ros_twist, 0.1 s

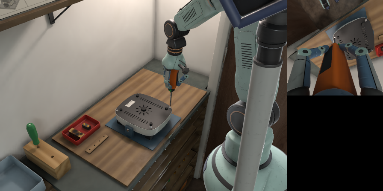R 341 -123 235, 1 0 -100, 87 49 1, 37, tips 0 -26 145, 23 7 145, -21 20 146. Base. Camera -93 712 892, 45 -65 -61, -82 -57 0

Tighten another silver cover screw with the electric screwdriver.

twist: {linear: {x: -0.001, y: -0.002, z: -0.048}, angular: {x: 0.00, y: 0.00, z: 0.00}}
gripper: {position: 0.022}
thumb: {thumb_x: 0.000, thumb_y: 0.000, thumb_z: 0.000}
index: {index_x: 0.000, index_y: 0.000, index_z: 0.000}
middle: {middle_x: 0.000, middle_y: 0.000, middle_z: 0.000}
cmd_vel: {linear: {x: 0.000, y: 0.000}, angular: {z: 0.00}}
